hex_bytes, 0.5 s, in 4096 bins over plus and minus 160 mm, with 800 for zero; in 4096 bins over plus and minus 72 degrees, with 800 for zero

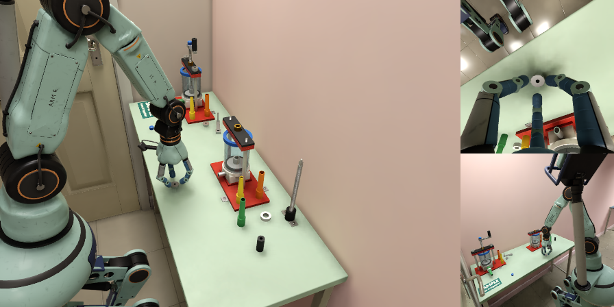R -153 706 788, 0 100 0, 63 0 78, 32, tips 0 -24 147, 21 12 146, -20 12 146. Base. Camera 741, 2 60 80, 100 -3 0

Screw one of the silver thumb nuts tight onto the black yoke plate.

814802871800800800C59800800800800800800800800800800800800
